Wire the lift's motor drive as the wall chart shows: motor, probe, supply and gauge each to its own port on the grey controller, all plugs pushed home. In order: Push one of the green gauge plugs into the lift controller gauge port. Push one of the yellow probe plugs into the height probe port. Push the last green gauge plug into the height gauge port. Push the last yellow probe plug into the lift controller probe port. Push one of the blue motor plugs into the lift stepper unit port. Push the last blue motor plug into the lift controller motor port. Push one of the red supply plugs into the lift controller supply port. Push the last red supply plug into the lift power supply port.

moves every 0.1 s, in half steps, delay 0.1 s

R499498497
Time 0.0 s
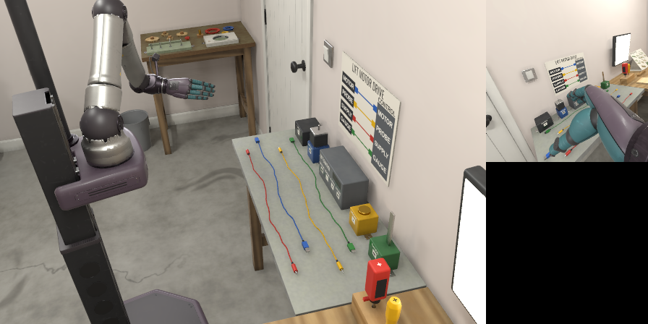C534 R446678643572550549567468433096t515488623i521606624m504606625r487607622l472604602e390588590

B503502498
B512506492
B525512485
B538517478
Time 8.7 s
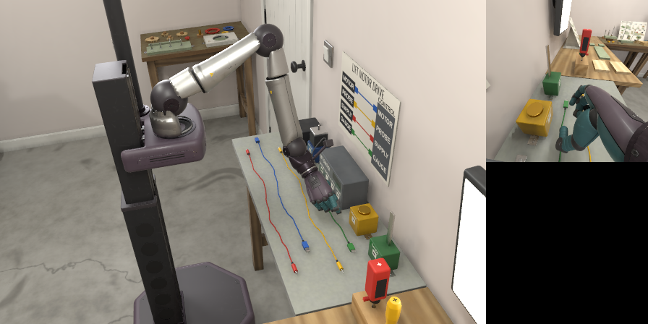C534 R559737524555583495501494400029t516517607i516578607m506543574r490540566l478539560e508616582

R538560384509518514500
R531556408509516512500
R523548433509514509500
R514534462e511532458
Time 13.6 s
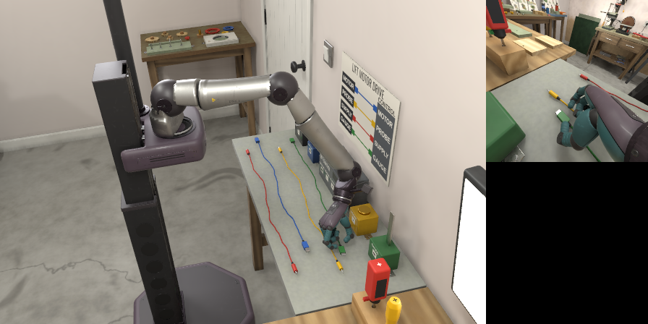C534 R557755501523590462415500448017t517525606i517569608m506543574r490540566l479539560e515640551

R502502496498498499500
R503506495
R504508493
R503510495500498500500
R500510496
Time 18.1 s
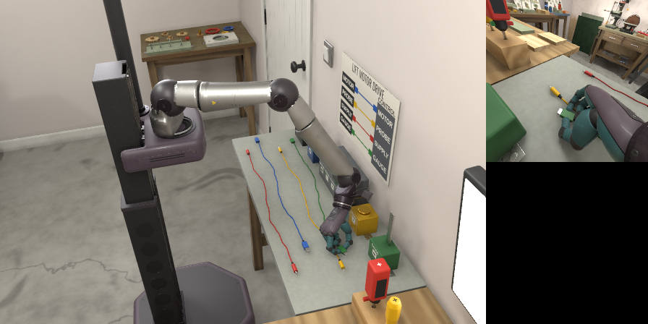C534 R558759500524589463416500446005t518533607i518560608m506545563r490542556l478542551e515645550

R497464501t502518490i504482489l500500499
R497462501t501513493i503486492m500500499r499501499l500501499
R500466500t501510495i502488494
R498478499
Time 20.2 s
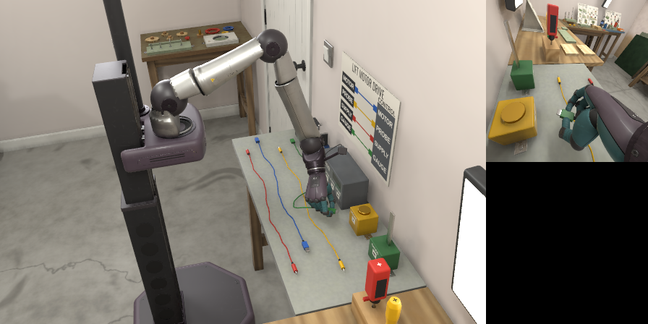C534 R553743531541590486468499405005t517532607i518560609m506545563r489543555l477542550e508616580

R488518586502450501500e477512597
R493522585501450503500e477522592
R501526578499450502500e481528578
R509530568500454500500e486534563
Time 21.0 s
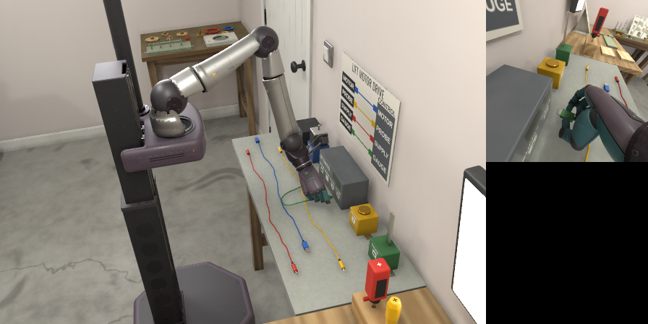C534 R554750554542591506515499401005t517532607i518560609m506545563r489543555l477542550e505623599

hold
hold
hold
R505496498501496498500
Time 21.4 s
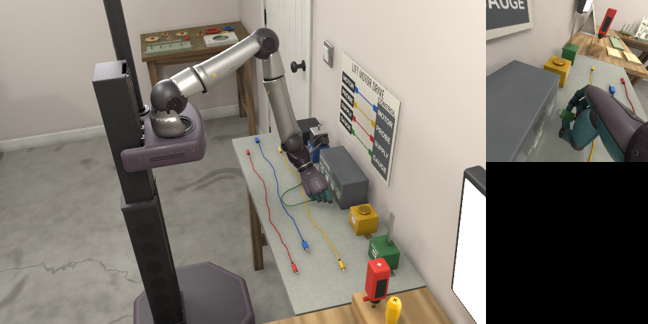C534 R555751555542591507517499402005t517532607i518560609m506545563r489543555l477542550e505623599

R512496499502492496500
R515496501503490495500
R515498501502494496500
R511498501
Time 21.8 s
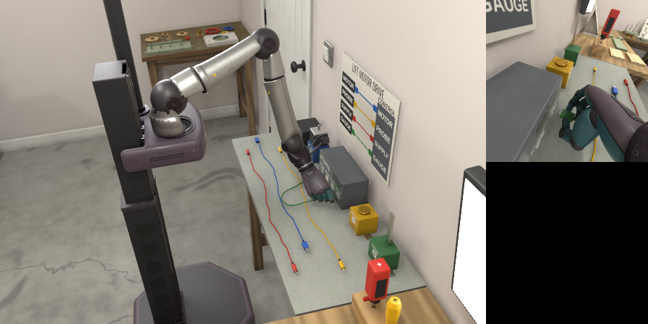C534 R557751555543590509521500402005t517532607i518560609m506545563r489543555l477542550e505623598

R508498502
R506498501
R507498499
R507498499500506500500
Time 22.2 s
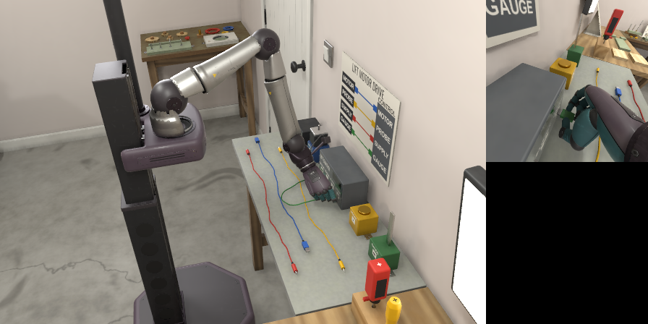C534 R558751556543590510521500402005t517532607i518560609m506545563r489543555l477542550e505623598

R507498499500512500500t501511494i503487492e493510521
R504498500500512500500t502513493i503485491l501500501
Rt503515492i503483489
Rt504517491i502482488
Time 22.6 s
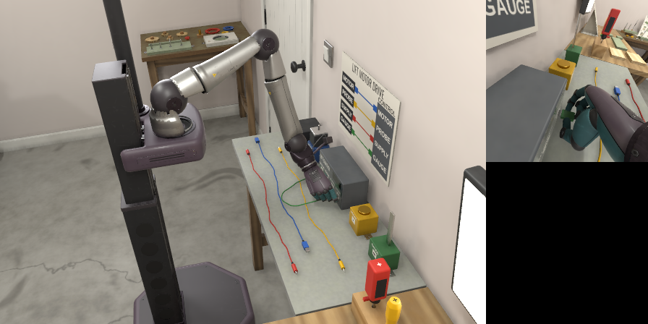C534 R559751556543590507516500401005t515533606i521560609m506545563r489543555l478542551e504624601

Rt504519490i502480486
Rt505521488i504478484
hold
R503498499
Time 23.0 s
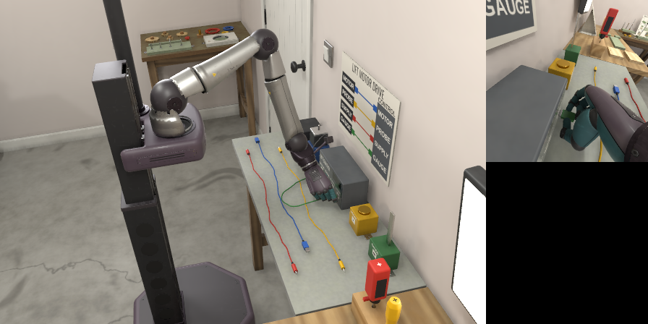C534 R559750556543590507516500401005t515533606i518560609m506545563r489543555l478542551e504624601

R504498500501504498500
R508500502501506498500
R510500503
R512498502
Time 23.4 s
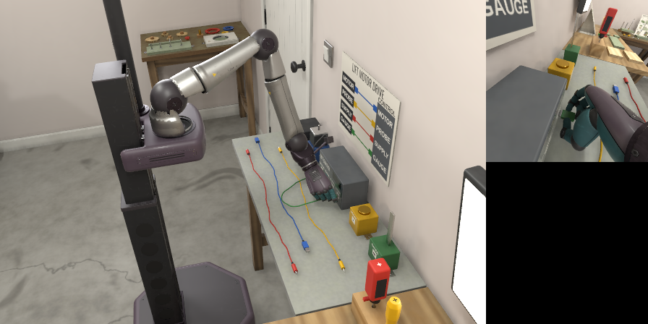C534 R560751556544590506514500401005t515533606i518560609m506545563r489543555l478542551e504625601

R514498503
R516498504
R518498505
R516498504
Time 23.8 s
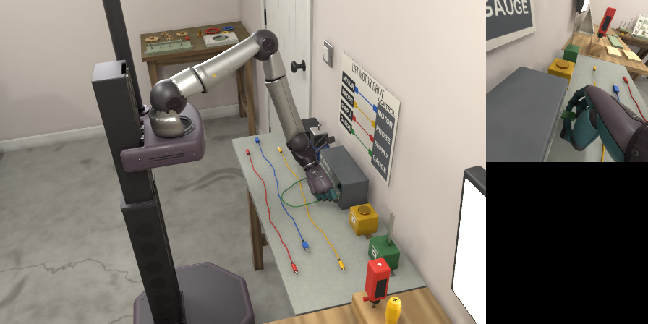C534 R561751556544590506513500401005t514533606i518560609m506545563r489543555l478542551e505625600

R516498504
R519498503
R520498504
R522498505
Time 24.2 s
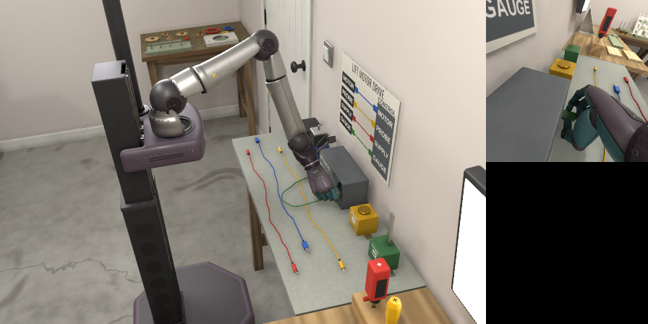C534 R561751556544590506513500401005t513533606i518560609m506545563r489543555l478542551e505625600

R522498505
hold
hold
hold
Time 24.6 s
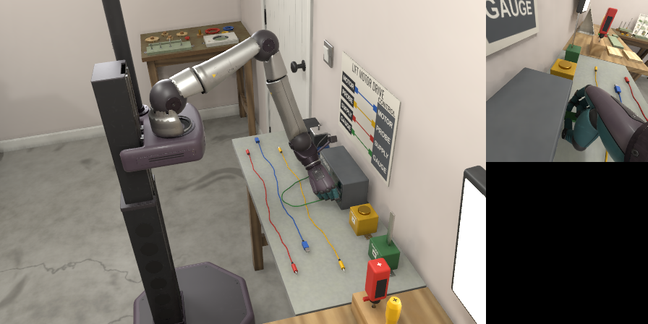C534 R562751556544590506513500401005t512533606i518560609m506545563r489543555l478542551e505625599

hold
R504498500500500500500t504511495i502488494
R495498497t501500500i500499500
R493498496t500498500i500502500
Rt500495502i500504500
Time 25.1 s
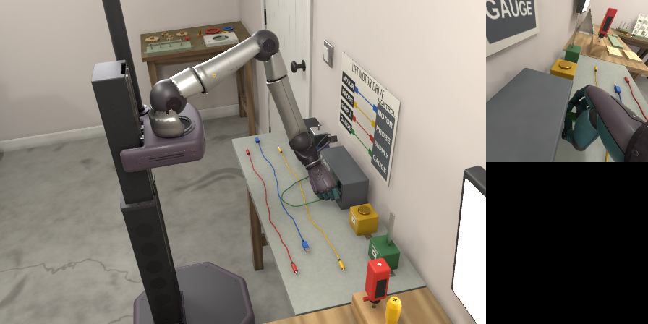C534 R562750557544590505512500401005t512533606i518561609m506545563r489543555l478542551e505624600

Rt500495500i500505499
R493496496
R490480497500502500500t502500499m500499505r500498504l501498504
R486462492500506500500t504501500m500498507l500499503
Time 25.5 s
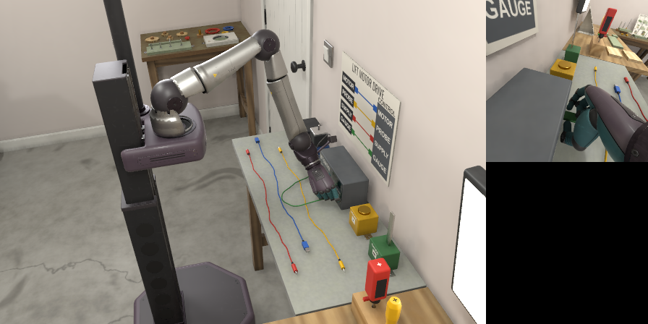C534 R562750556544590505512500401013t512528606i518566608m506545563r489543556l478542551e505624600

R482452479500518500500m500498507r501498506l501498505
R480452462500530500500t503500500m500500506l500500503
R482458445500540500500m500500504r500500504l500500503
R484466432502546501500m500500503r500500503l500500502
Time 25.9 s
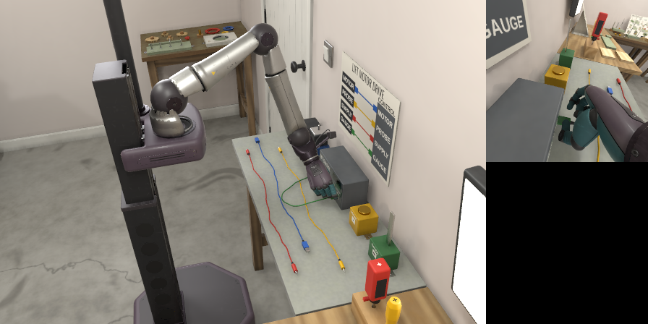C534 R559743553544590501503500400011t516529606i518566608m506543572r490541562l478540556e504616595

R486474424502548501500i500499499
R489480419502550501500r500500502l501500501e517490430
R493484417500550500500l501500501
R494488415500550500500
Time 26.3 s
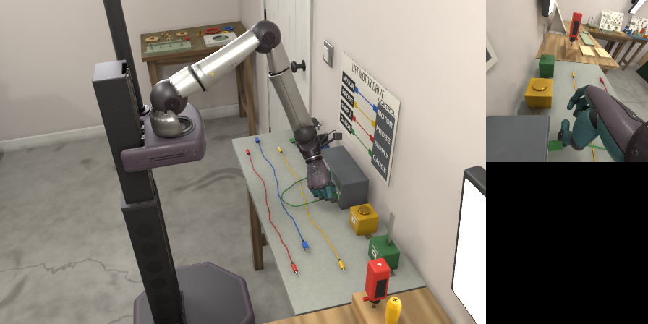C534 R557739541543590490477500403011t517529606i518565608m506543574r490541565l478540558e506614584

R495492413500550500500l500499501
R495496413500550500500
R496500411500550500500
R497504412500550500500
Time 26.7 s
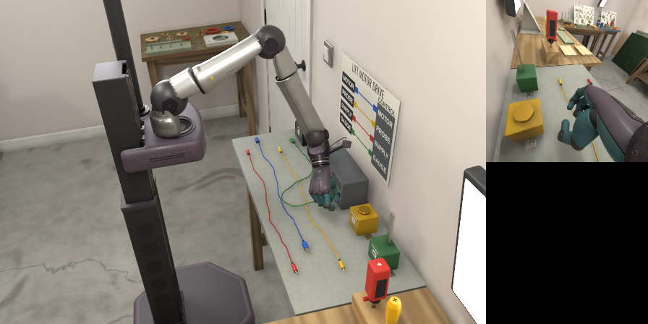C534 R556738529539590480454500411011t517529606i518565608m506543574r490541566l479539559e509615576

R496508411500550500500
R496512411500550500500
R497514412500550500500
R497518412500550500500
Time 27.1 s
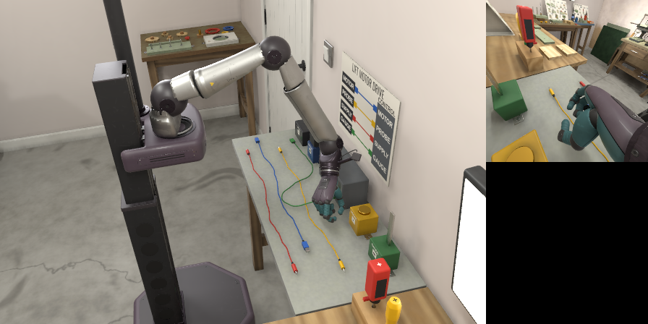C534 R556740513531590469429500429011t517529606i518565608m506543574r490541566l478539560e512621561

R496522414500550500500e515566435
R497528417500548500500e512574436
R496532418500548500500e508584422
R497538421500548500500e501594419
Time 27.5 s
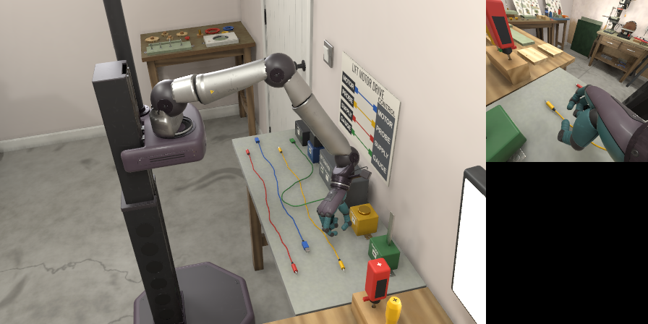C534 R555743499522590461413500451011t517529606i518565608m506543574r490541566l478539560e514632550

R498542428500548500500e494606418
R497546437498546499500e491614425
R497544455498538499500
R496538470498530499500
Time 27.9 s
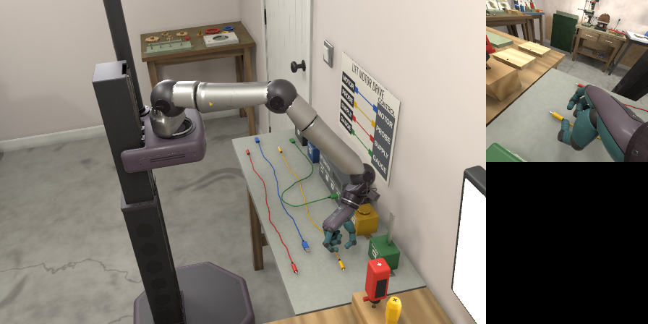C534 R555749489512590458404500472011t517529606i518565608m506543574r490541566l478539560e513644540

R495526484
R497514494
hold
hold
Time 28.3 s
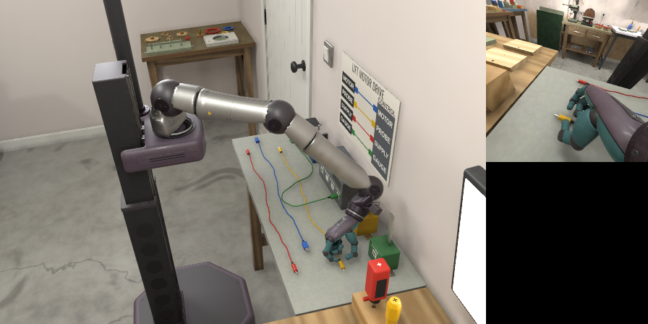C534 R554754485506589456401500485011t517529606i518565608m506543574r490541566l478539560e512656536

hold
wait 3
R496498503
hold
hold
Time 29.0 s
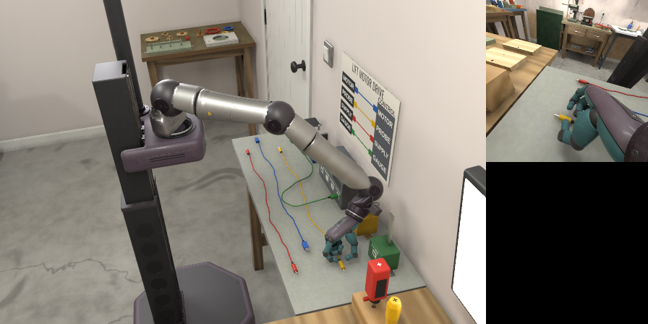C534 R554755485507589456401500485011t517529606i518565608m506543574r490541566l478539560e512656536

hold
R499498502
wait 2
R497506501
R496516503
R496524503
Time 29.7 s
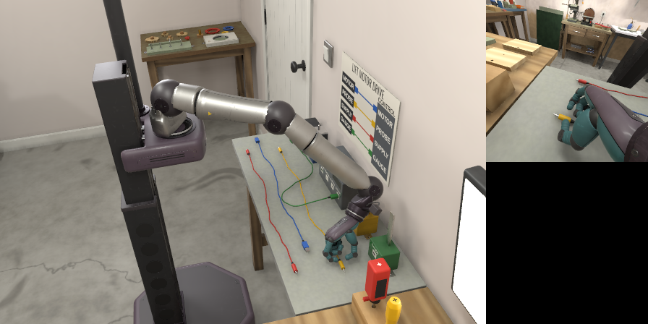C534 R554755485507589456401500485011t517529606i518565608m506543574r490541566l478539560e512656536

R496526503501502498500
R497522501
R497516501
R500508500500500500500
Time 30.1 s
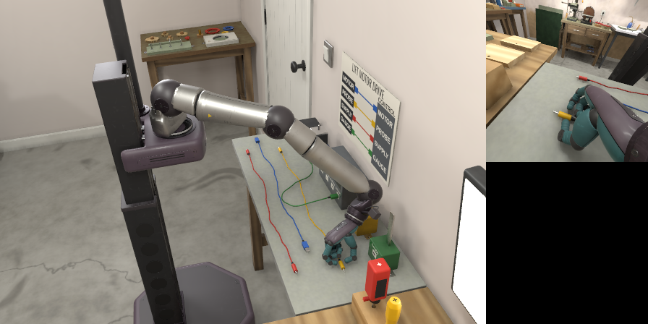C534 R554759485507590456401500485011t517529606i518565608m506543574r490541566l478539560e511661536

R497504501
hold
Rt501505500i500495500
hold
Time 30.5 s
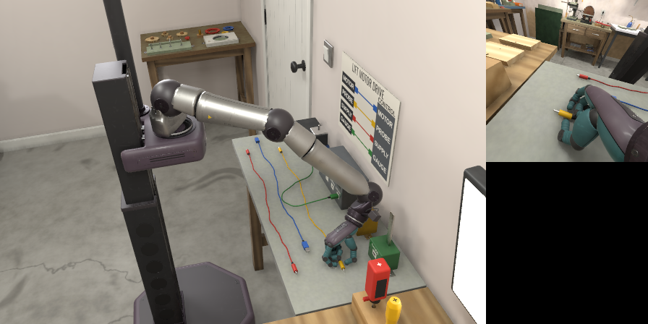C534 R554760485506590456401500485011t517529606i518565608m506543574r490541566l478539560e511662536

R499500502i500495500
Rt500502500i501495500
Ri501495500
Rt500502500i501495500
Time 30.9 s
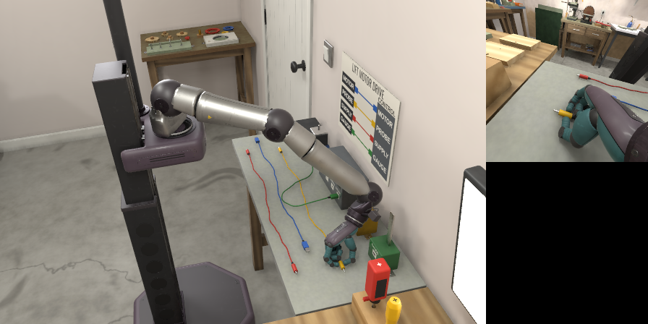C534 R554760485506590456401500485002t518534606i518559608m506543574r490541566l478539560e511663536

Rt500501498i500497498
Rt501510494i502490493m500500498r500500498l501501498
Rt502517489i503484488m500500497r500500497
Rt502519489i503483488m500500497r500500497l501501497
